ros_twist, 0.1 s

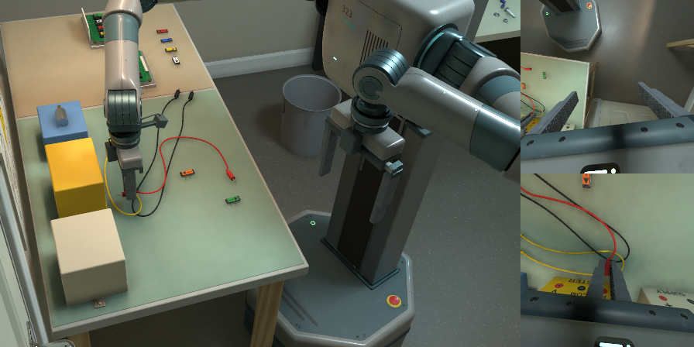R 631 -188 848, 0 0 -100, 30 95 0, 12. L 433 293 1157, 0 0 -100, 0 100 0, 128. Base. Camera 1122 790 1990, -49 -52 -70, -79 61 9

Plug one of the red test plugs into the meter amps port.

right_twist: {linear: {x: 0.045, y: -0.009, z: -0.006}, angular: {x: 0.00, y: 0.00, z: 0.00}}
right_gripper: {position: 0.000}
left_twist: {linear: {x: 0.000, y: 0.000, z: 0.000}, angular: {x: 0.00, y: 0.00, z: 0.00}}
left_gripper: {position: 0.128}
cmd_vel: {linear: {x: 0.000, y: 0.000}, angular: {z: 0.00}}
